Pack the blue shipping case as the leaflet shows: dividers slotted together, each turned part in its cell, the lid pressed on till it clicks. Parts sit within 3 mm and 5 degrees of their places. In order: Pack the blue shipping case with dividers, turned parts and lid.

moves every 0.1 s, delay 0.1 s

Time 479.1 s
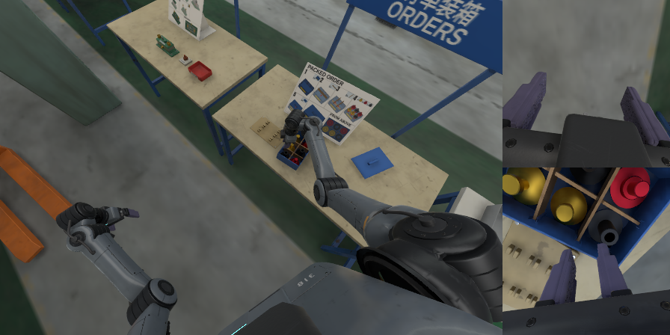C568 R548704368500600500504500400029e567640286 L363691267500600500586500550094e432641209

Re488518498 L500517500e500518500
Re486519499 L500519500e500519500
Re485519499 L500520500e500520500
Re485519500 L500520500e500520500
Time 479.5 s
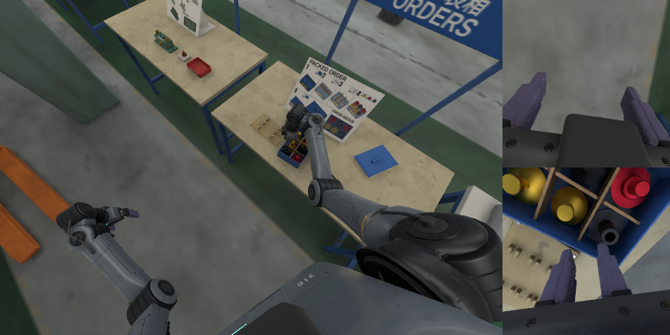C569 R542698361500600500505500400029e557642279 L358691259500600500586500551094e427642201

Re485518500 L500520500e500520500
Re485517501 L500520500e500520500
Re486517501 L500519500e500520500
Re487515501 L500517500e500518500
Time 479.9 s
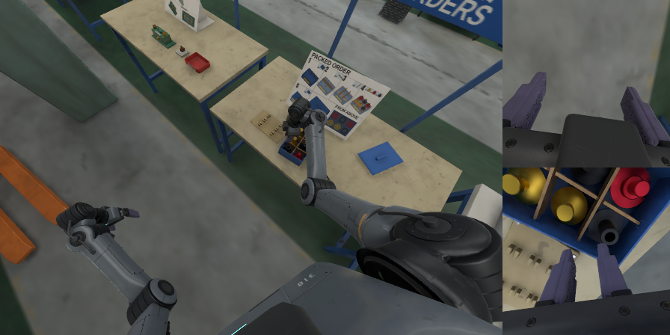C569 R546689364500600500504500400029e554642281 L361693262500600500586500551094e430643204

Re489513501 L500515500e500516500
Re491511501 L500513500e500513500
R500501500e494509501 L500511500e500511500
Re496506501 L500508500e500508500
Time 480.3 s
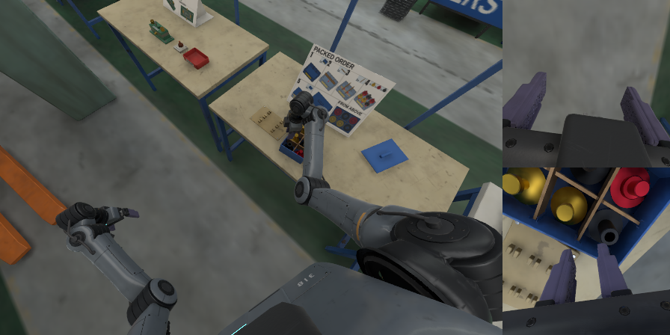C569 R545683368500600500504500400029e547641285 L360693266500600500586500550094e429644208

R500501500 L500506500e500505500
hold
hold
hold
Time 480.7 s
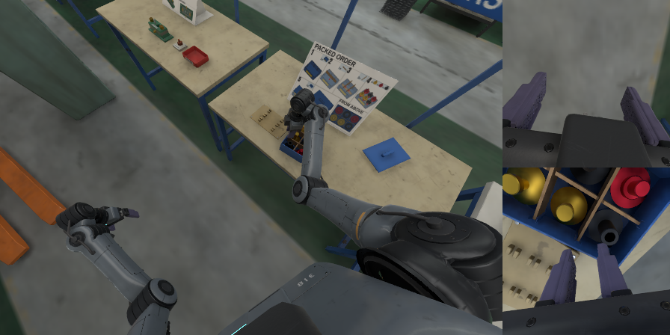C569 R546677363500600500504500400029e547637281 L361690261500600500586500550094e430640203

R511500498500499500511
R524499497 L500500500
R538499495500498500500
R549499494500497500500e512505496
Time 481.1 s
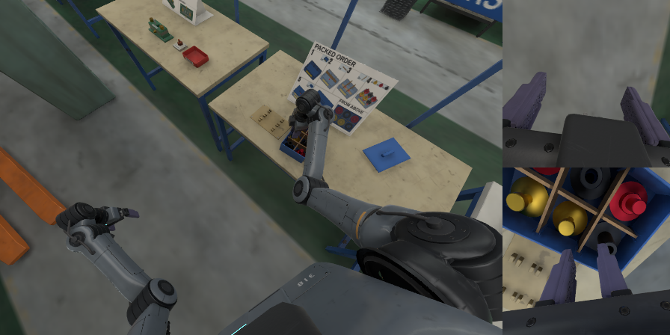C569 R552676361500600500505500400029e549637279 L362689260500600500586500550094e431640202

R553499493500497500500e515505497
R554499492500496500500e517504498
R554499493500495499500e517503501
R554499493500496499500e517501505
